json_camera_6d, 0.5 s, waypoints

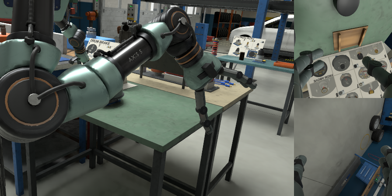R 193 17 641, 63 69 36, 69 -71 14, 126, tips 0 -75 145, 12 74 146, -12 74 147. L -358 -168 1552, -3 56 82, -72 -58 37, 69, tips 0 43 146, 12 -42 147, -12 -42 147. Base. Camera 490, 8 -95 -31
{"right": {"position": [0.193, 0.017, 0.641], "rotation": [-0.349, -0.160, 0.923, 0.690, -0.710, 0.138], "gripper": 0.126, "thumb": [0.000, -0.075, 0.145], "index": [0.012, 0.074, 0.146], "middle": [-0.012, 0.074, 0.147]}, "left": {"position": [-0.358, -0.168, 1.552], "rotation": [-0.690, 0.587, -0.423, -0.723, -0.580, 0.374], "gripper": 0.069, "thumb": [0.000, 0.043, 0.146], "index": [0.012, -0.042, 0.147], "middle": [-0.012, -0.042, 0.147]}, "base": [0.000, 0.000, 0.000]}

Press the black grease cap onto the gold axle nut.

{"right": {"position": [0.193, 0.017, 0.641], "rotation": [-0.349, -0.161, 0.923, 0.691, -0.710, 0.138], "gripper": 0.126, "thumb": [0.000, -0.075, 0.145], "index": [0.012, 0.075, 0.146], "middle": [-0.012, 0.074, 0.147]}, "left": {"position": [-0.425, -0.132, 1.555], "rotation": [-0.328, 0.809, -0.488, -0.942, -0.238, 0.238], "gripper": 0.069, "thumb": [0.000, 0.044, 0.145], "index": [0.012, -0.042, 0.146], "middle": [-0.012, -0.042, 0.147]}, "base": [0.000, 0.000, -0.001]}
